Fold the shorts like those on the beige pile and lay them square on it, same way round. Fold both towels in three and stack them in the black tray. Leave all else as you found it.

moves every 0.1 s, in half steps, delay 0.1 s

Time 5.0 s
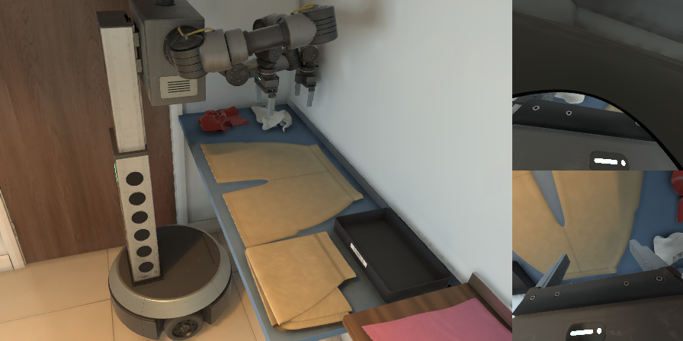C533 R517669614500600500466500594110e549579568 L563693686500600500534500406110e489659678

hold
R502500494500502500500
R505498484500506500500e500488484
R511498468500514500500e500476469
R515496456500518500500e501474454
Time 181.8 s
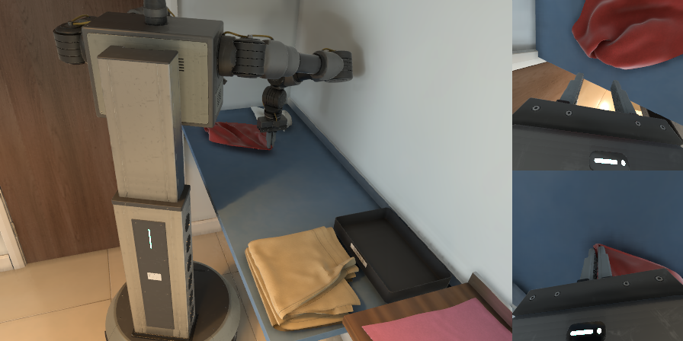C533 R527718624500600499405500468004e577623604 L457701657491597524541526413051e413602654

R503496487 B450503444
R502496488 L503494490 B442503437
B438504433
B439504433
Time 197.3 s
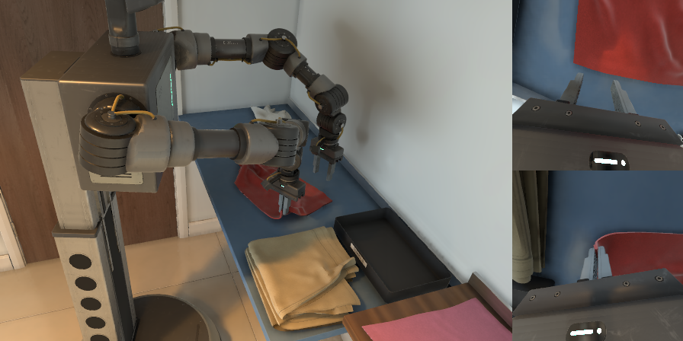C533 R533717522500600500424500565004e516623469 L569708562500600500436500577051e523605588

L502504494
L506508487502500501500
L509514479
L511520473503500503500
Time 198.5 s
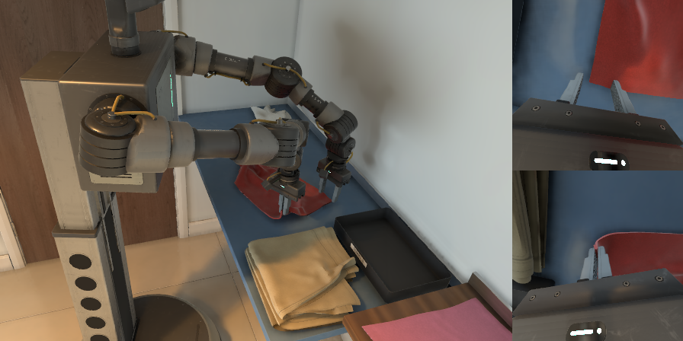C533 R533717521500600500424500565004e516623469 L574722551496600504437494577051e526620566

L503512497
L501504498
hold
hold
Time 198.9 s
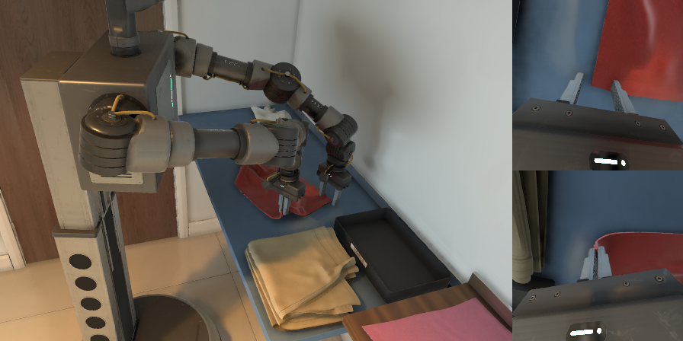C533 R533717522500600500424500565004e516623469 L575725550497600504437495577051e526623563

hold
L500502500
L500506500
L500508500
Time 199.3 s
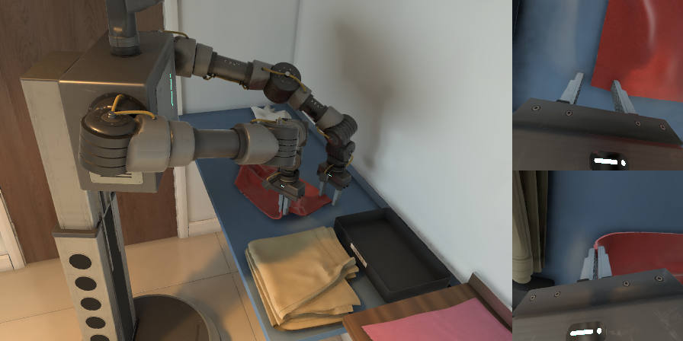C533 R533717522500600500424500565004e516623469 L575725550497600504437495577051e526623563

L500508500
L500506500
L498506499
L498506499
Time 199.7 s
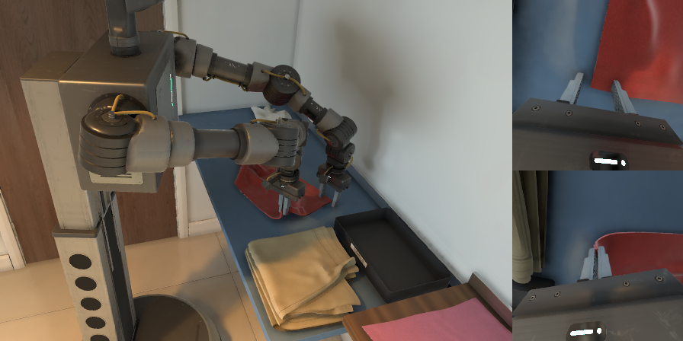C533 R533717522500600500424500565004e516623469 L575726550497600504437495577051e525625562

L500508500
L500500500
hold
L500500500
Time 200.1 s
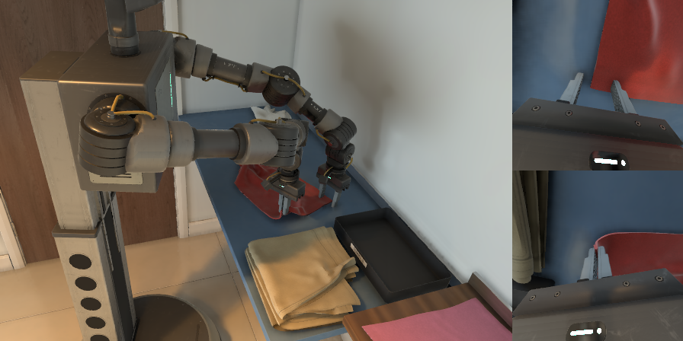C533 R533717521500600500424500565004e516623469 L574727550497600504437495577051e525625561

hold
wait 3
L500502500
L500504500
hold
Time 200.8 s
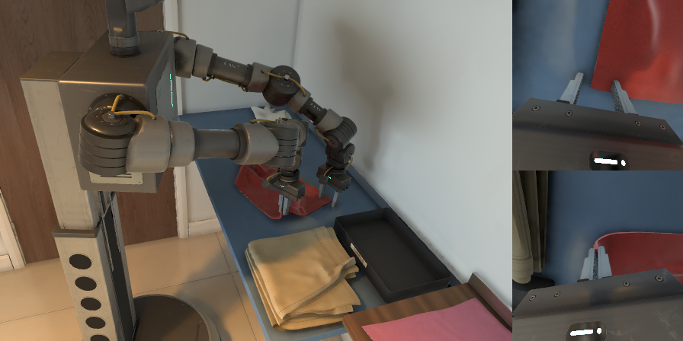C533 R533717522500600500424500565004e516623469 L575727550497600504437495577051e525625562

L500504500500500500494
L499504502
L499504502500500500492
L497504503
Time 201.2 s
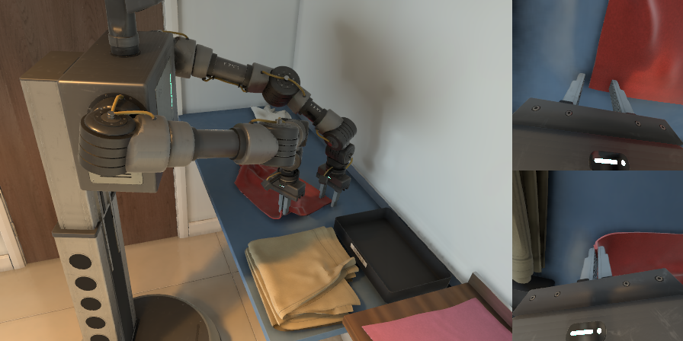C533 R533717522500600500424500565004e516623469 L574727550497600504437494577045e525625561

L497504503498500499495
L496504505
L496506505498500499494
L496506505500500500500
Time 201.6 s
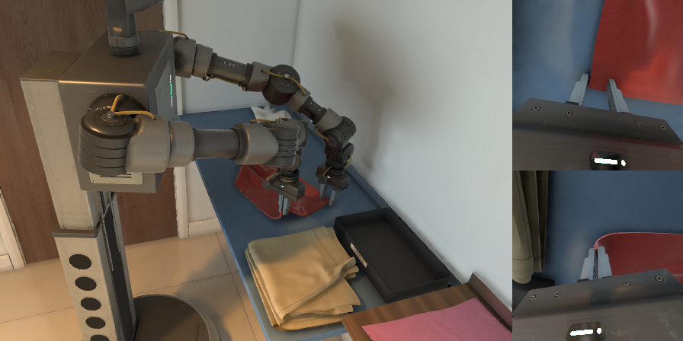C533 R533717521500600500424500565004e516623469 L574727551497600504437495577035e525625563

L497504503500500500495
L496504505
L496506505500500500495
L496506505
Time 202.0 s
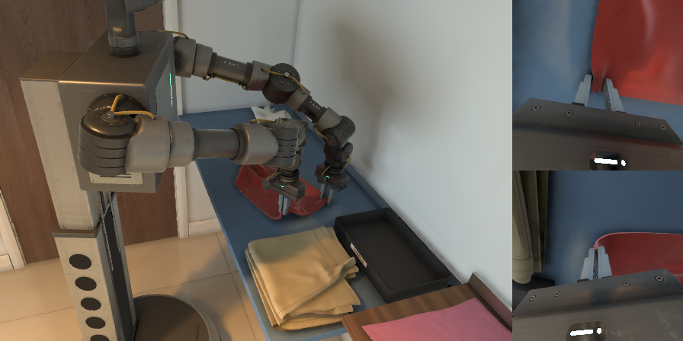C533 R533717521500600500424500565004e516623469 L573727552497600504436495577024e525624565

L496504505500500500495
L495504506
L496506505497500500496
L496506505
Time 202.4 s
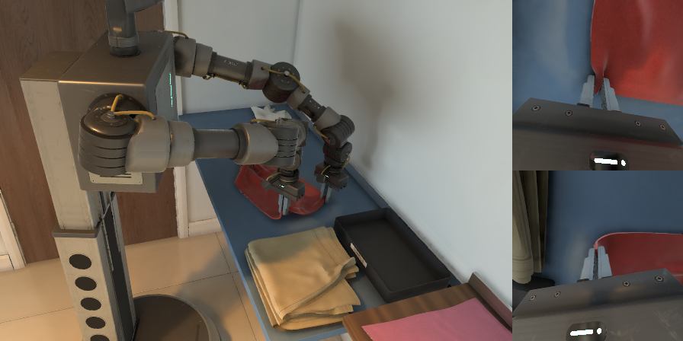C533 R533717521500600500424500565004e516623469 L573727552497600505436494577014e525624566

L496506505500500500497
L495506506
hold
L495504506
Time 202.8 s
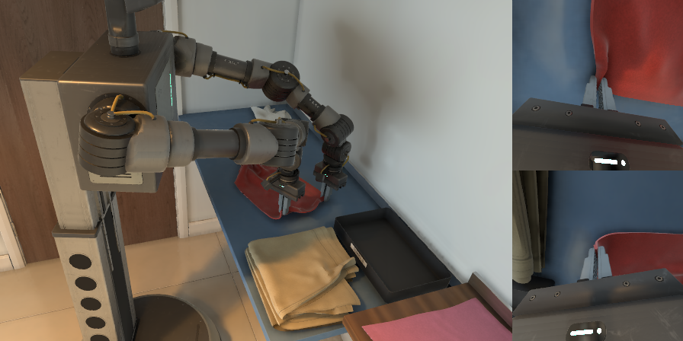C533 R533717521500600500424500565004e516623469 L572727553497600504436495577006e525624567

L493506505
hold
L497506503
hold
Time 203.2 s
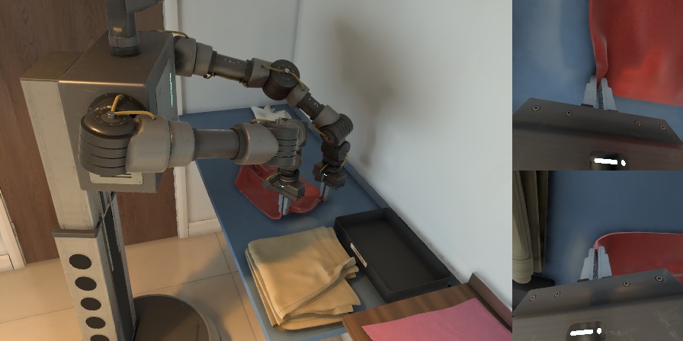C533 R533717522500600500424500565004e516623469 L572727554497600504436495577006e525623569

hold
hold
R500496500500502500500 L497494503
R500490500 L497482503498498499500
R501480498500504500500 L497466503498496499500
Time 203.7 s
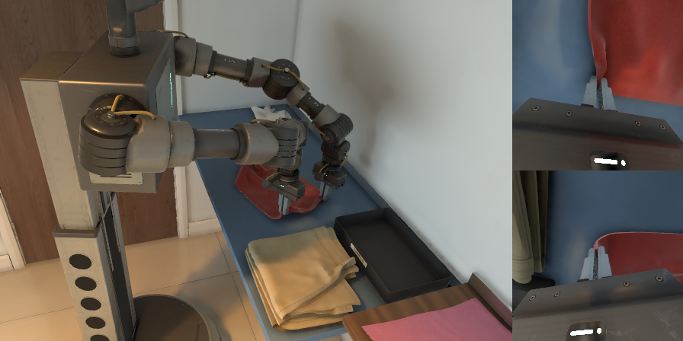C533 R533717521500600500424500565004e516623469 L571726554497600504436495577006e525623569

R500472497500506500500 L497452503497496497500
R499464494500508500500 L495438503497494497500
R499458494500508500500 L492430504497494497500
R499452494500510500500 L492424504497494497500
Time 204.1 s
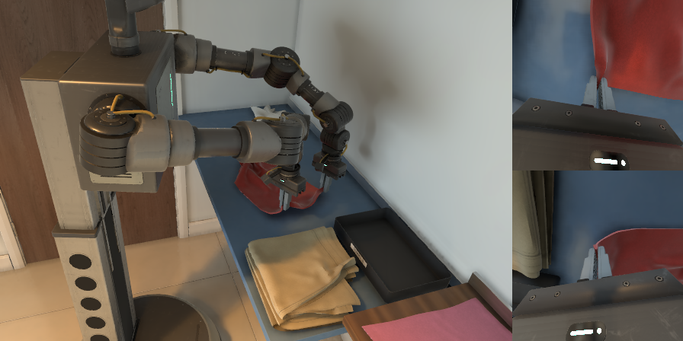C533 R533711521500600500427500568004e518620467 L571716555499600502433497575006e525616577

R501448493500508500500e513458487 L491424505496492499500
R502444491497502497500e509444492 L489424507495490496500
R502440488495494493500e509430502 L489426507492486494500
R502436488492488491500 L488426506492484491500
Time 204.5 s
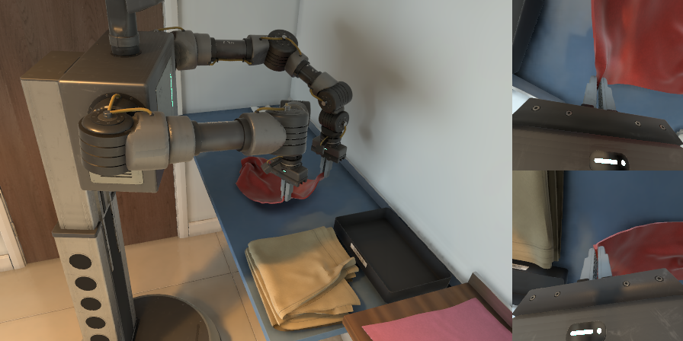C533 R533701519501600499429502570004e520612465 L569701556501600499429501571006e524605587

R502432488492484491500 L485426506492484491500
R504428485492482491500e495412506 L482428503492484491500
R505426481492484491500e492404504 L482430503492484491500
R505424481492484491500e486402504 L479430504494484492500
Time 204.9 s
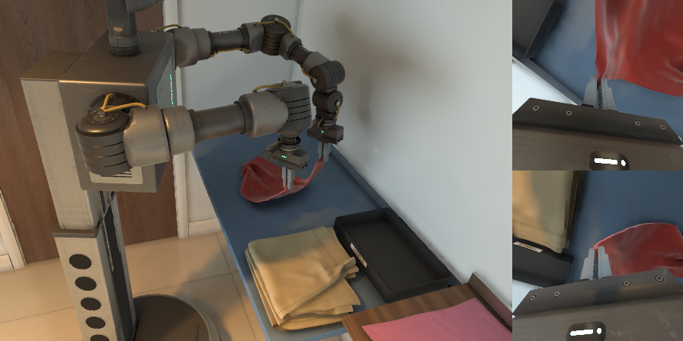C533 R534687517508599495422510561004e521597465 L566686557508599494422510562006e519597598

R503426484492484491500e486418499 L478430505494484492500
R504424485492484491500e484426500 L480428502492484491500
R507426485492484491500e483434499 L481430505492484491500
R509424486492484488500e475422503 L482428503492484488500e468460536
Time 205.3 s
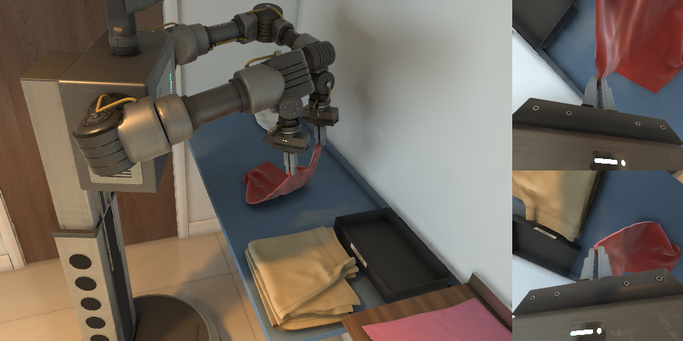C533 R535672514515598491417518552004e518580465 L562672558516598491417518552006e514590608

R507426488491484485500e469422503 L482428503493484487500
R507424488493484484500e469426500 L482424503494484485500
R507426488493484484500 L482426503494484485500
R510426488493484484500 L482426503494484485500e465450523
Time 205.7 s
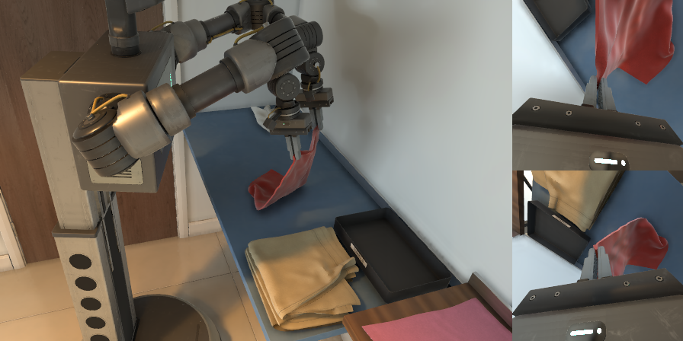C533 R536657511526596488414529542004e513565465 L558657559527596489414529541006e507582615

R510428490493484484500 L483426502493484487500e464446522
R510426490494484485500e460432496 L483426502493484484500e464452519
R509424489493484484500e453428495 L483426499493484484500e466460516
R509424489493484484500e455434492 L483424499494484485500e467450509
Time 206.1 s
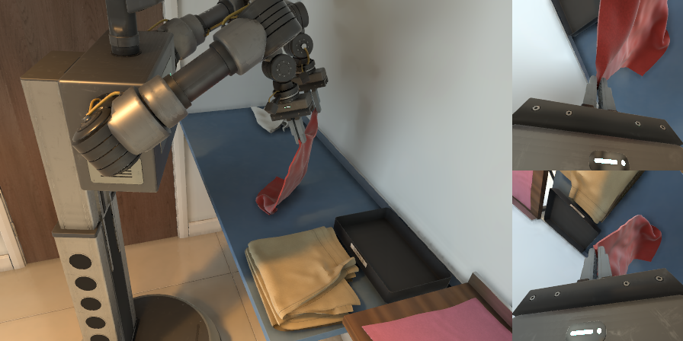C533 R538642509538592488413540531004e507553464 L555643559538592488413540530006e500573619

R508424491494484482500e463444485 L483424496494486485500e467444502
R510424490495484483500e467450481 L484426495497486485500e467442496
R512426489495484483500e468454476 L487426494497484485500e466436491
R513426490497484485500e467456474 L487424494497484485500e466438488
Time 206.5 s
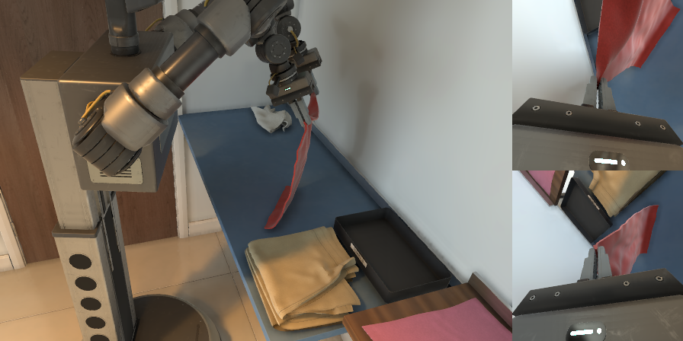C533 R540627507549586489416550519004e499541461 L552628559549586489416550519006e493563621

R513424490498484483500 L487422494498486483500e463436485
R512422492498484483500 L485424496498486483500e460434480
R512424492498486483500 L485426496497486485500e462440480
R512434492497486485500 L487432494499486486500e465446479
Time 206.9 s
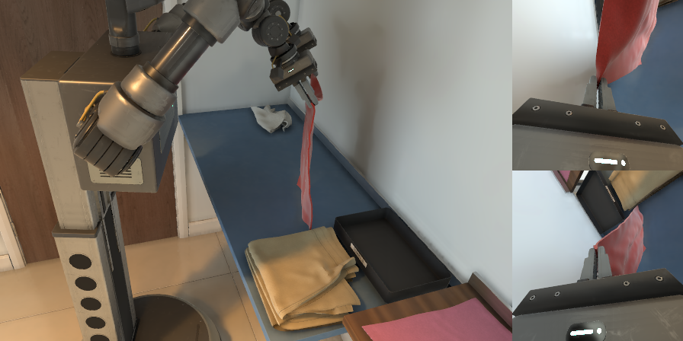C533 R543612506559580494420560510004e492533455 L549613558560580493421560510006e486550618

R512444494499488486500 L490442497499488489500e464450478
R510458498499492489500 L493458497499490492500e471460482
R507468498499494492500 L494468498499494494500
R504482498
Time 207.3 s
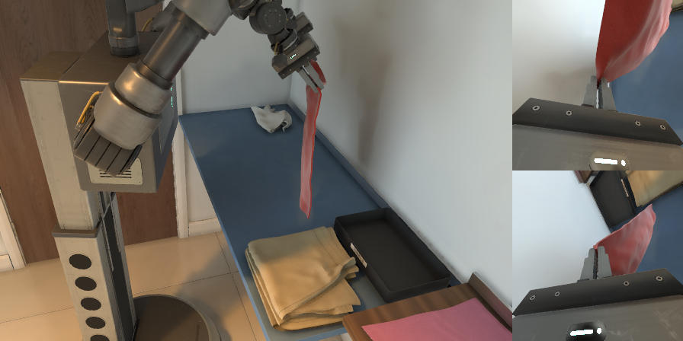C533 R545601504566575497425566504004e488527451 L547602557566575497425566503006e479540614

L500494500
hold
hold
hold
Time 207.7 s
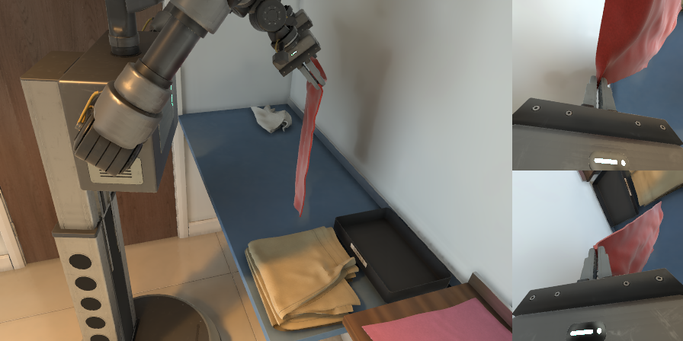C533 R545600504567574498426567503004e487526450 L547601557566575498425566503006e478539613

hold
hold
hold
hold
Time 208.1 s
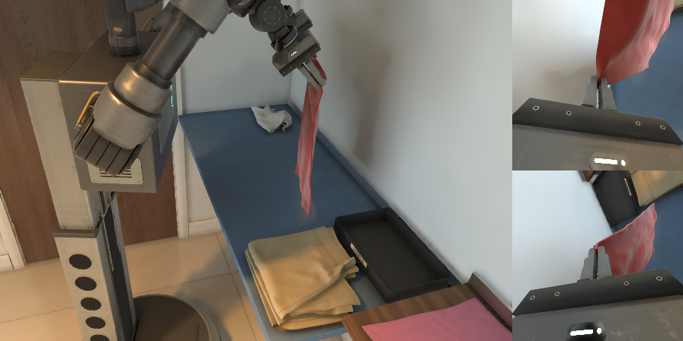C533 R545600504567574498426567503004e487526450 L547601557566575498425566503006e478539613

hold
hold
hold
hold
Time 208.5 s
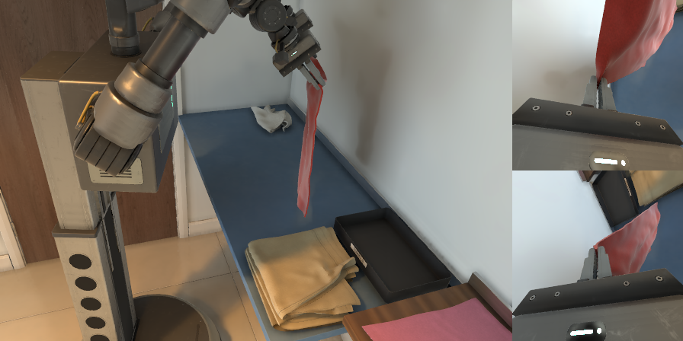C533 R545600504567574498426567503004e487526450 L547601557566575498425566503006e478539613

hold
hold
hold
hold
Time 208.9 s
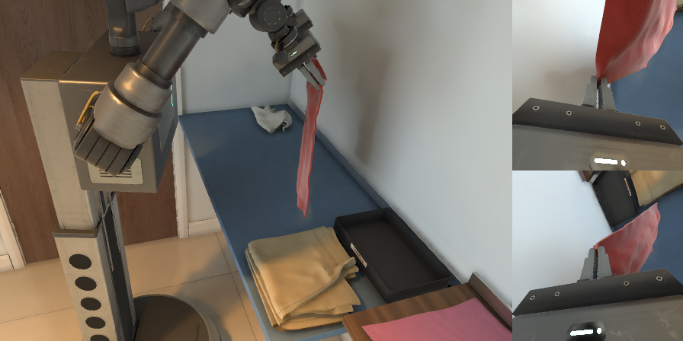C533 R545600504567574498426567503004e487526450 L547601557566575498425566503006e478539613

hold
hold
hold
hold
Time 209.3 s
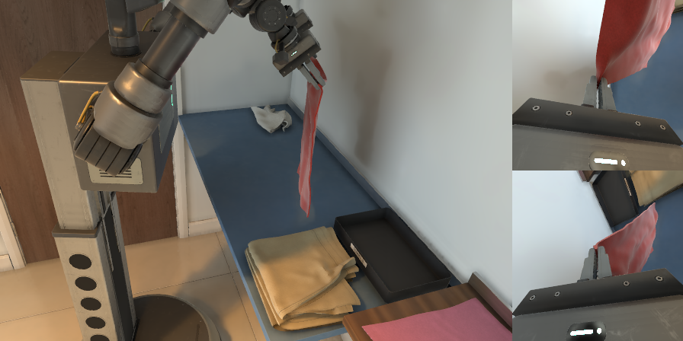C533 R545600504567574498426567503004e487526450 L547601557566575498425566503006e478539613

hold
hold
hold
hold
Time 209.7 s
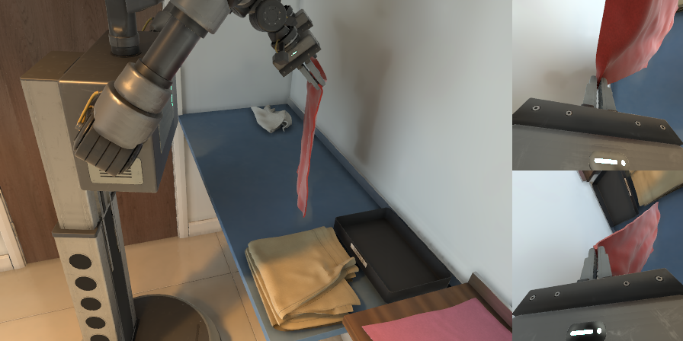C533 R545600504567574498426567503004e487526450 L547601557566575498425566503006e478539613

hold
hold
hold
hold
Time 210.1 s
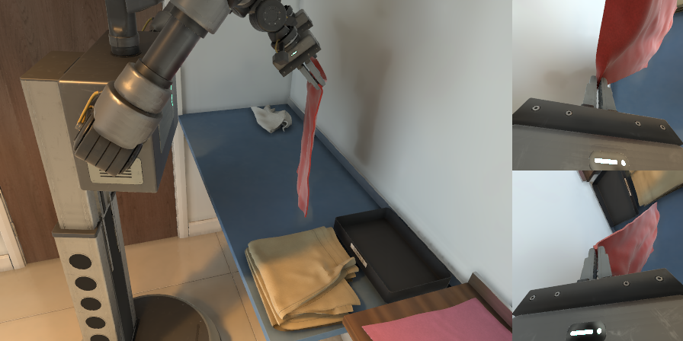C533 R545600504567574498426567503004e487526450 L547601557566575498425566503006e478539613

hold
hold
hold
hold
hold
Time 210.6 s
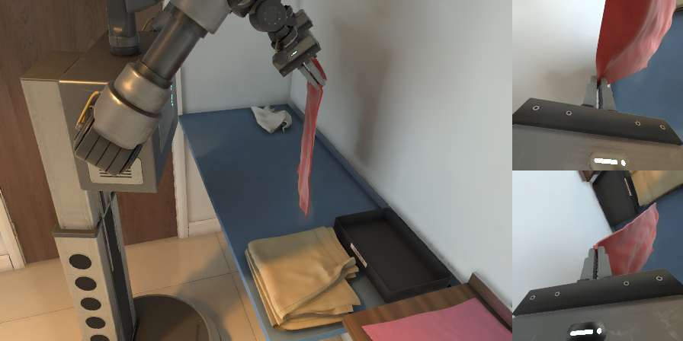C533 R545600504567574498426567503004e487526450 L547601557566575498425566503006e478539613

hold
hold
hold
B500500492
B500500476
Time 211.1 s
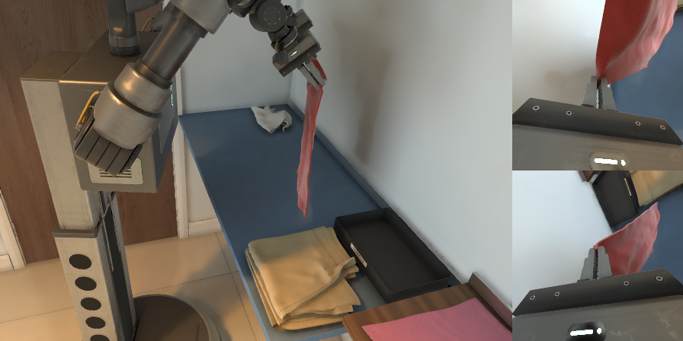C533 R545600504567574498426567503004e487526450 L547601557566575498425566503006e478539613

R501498496 B500500459
B500500446
R500500490 L502500491 B500500437
B500500433
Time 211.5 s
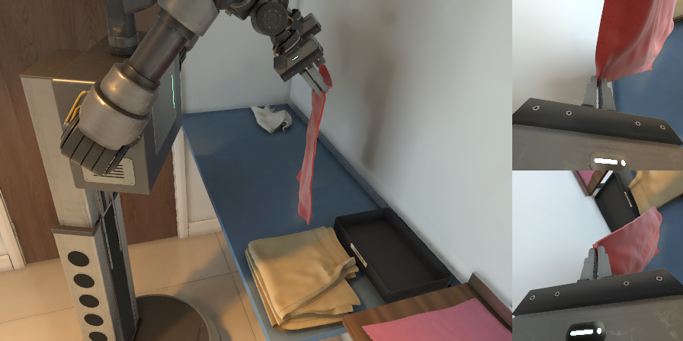C533 R546600491566574490426567510004e482526443 L553601543566575490426566511006e490539606

L500498497 B500500436
L499498502498500499500 B500500446
B500500459
B500500475
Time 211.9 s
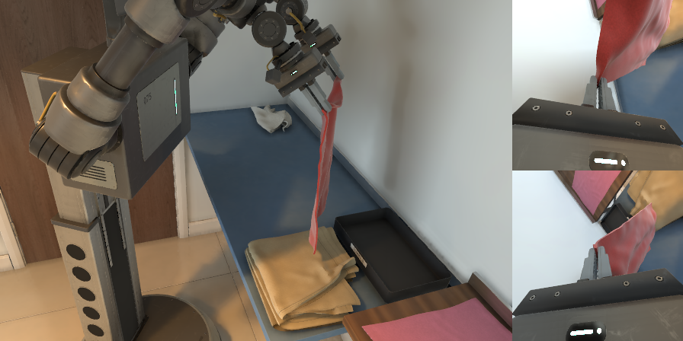C533 R543600465563574479430567524004e471526431 L560601515563575479429566524006e510539590

R501500506 L499500504 B502500491
L498500506 B511500500
R502500504 B526500502
B540500501
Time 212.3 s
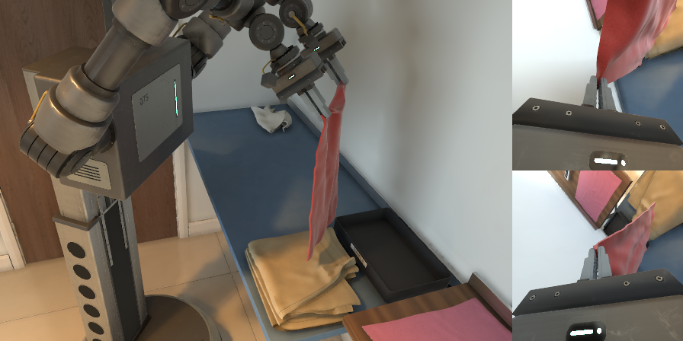C533 R543599460563574476431568527004e473526427 L562600509562574475431567527006e519539585

L516506493 B550500501
B556500501
B560500501
B558500501
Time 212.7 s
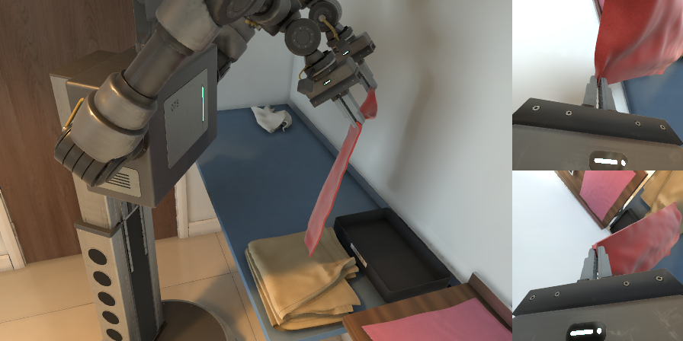C533 R562600453562574476431567527004e489526422 L581601502562575475430567527006e535539579

B550500501
B541500500
B527500500
B513500500
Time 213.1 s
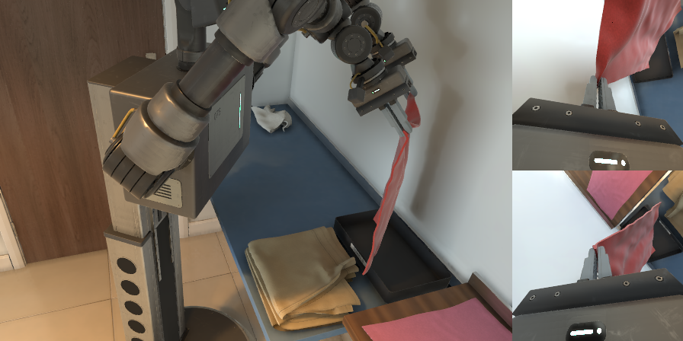C533 R584600446562574476430567527004e510526415 L603601496562575476430566527006e556539572

hold
hold
hold
hold
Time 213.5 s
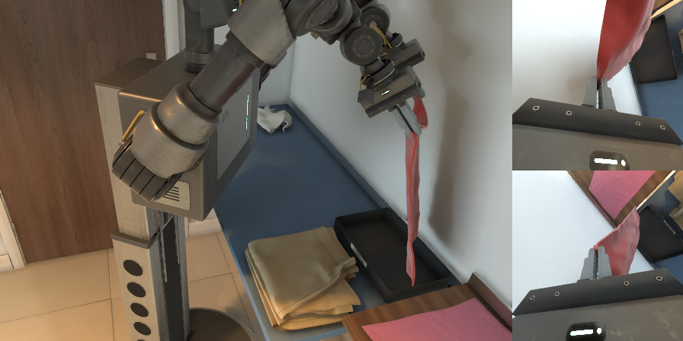C533 R586600446563574476431567526004e513526414 L605600495562575476430567527006e559539571

hold
hold
hold
hold
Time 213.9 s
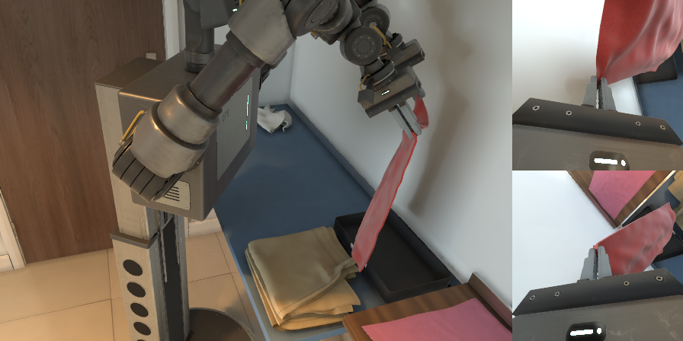C533 R587600445562574476431567527004e513526414 L605601494562575476430566527006e559539571

hold
hold
hold
hold
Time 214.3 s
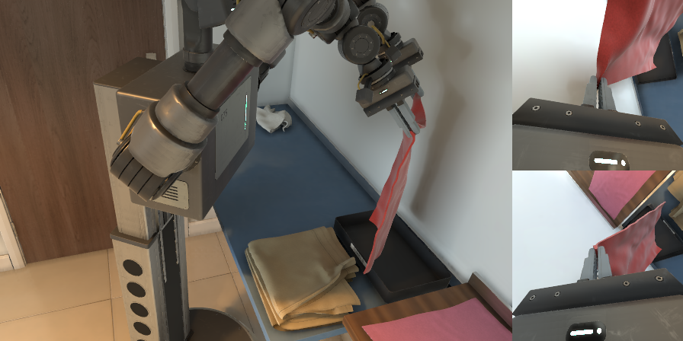C533 R586600446563574476431567526004e513526414 L605600495562575475430567527006e559539571

hold
R497498497 L497498497 B500500501
L498498496 B500500503
R498500496500502500500 L501500493500502500500 B500500505
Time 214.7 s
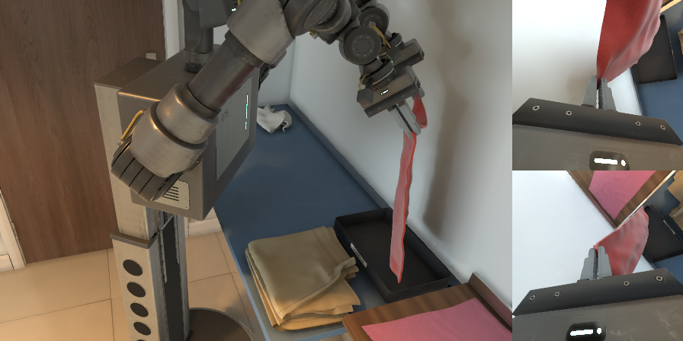C533 R586600445563574476431567526004e513526413 L605600495562575476430567527006e559539571

R498500493 L502500491 B500500506
R499500492500502500500 L502500491500502500500 B500500508
R496500489500504500500 L502500488500502500500 B500500510
R496500486 L500500484500504500500 B500500512
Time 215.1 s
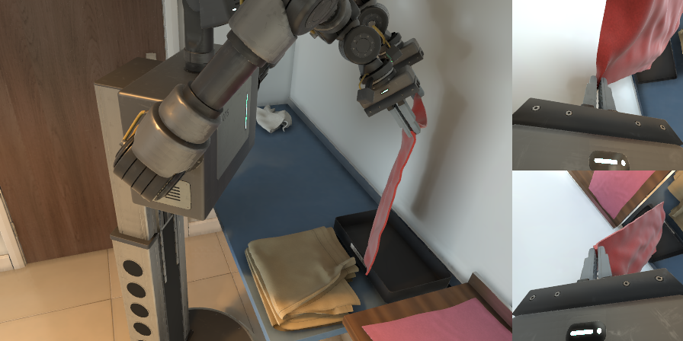C533 R586600446563574476430567526004e514526414 L605601496562575476430567526006e557539572

R494498482501504498500 L501500480500504500500 B500500513
R495498478501506498500 L502498476500504500500 B500500514
R495500475500506500500 L503498471500506500500 B500500516
R493500474500506500500 L502500468500506500500 B500500517
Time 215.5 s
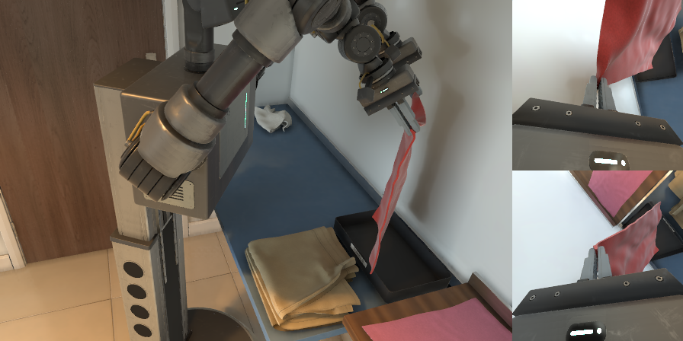C533 R586600448563574477430567525004e516526414 L604601498562575477430566525006e555538573

R491500472500506500500 L504500470498506499500 B500500518
R491498470500508500500 L505500465498508499500 B500500520
R491500467500508500500 L505498463500508500500 B500500521
R492500465500508500500 L506498458500508500500 B500500521
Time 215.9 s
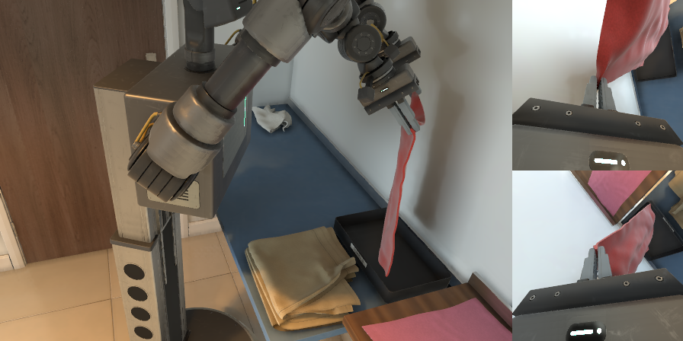C533 R587600449563574478430567524004e519525414 L604601499563574477430567525006e552538574

R492500460500510500500 L504500454500510500500e511494468 B500500522
R490500458500510500500 L505500453500510500500 B500500523
R488498457500510500500e488492480 L505500453500510500500 B500500524
R488498457500510500500 L505500453500510500500 B500500524
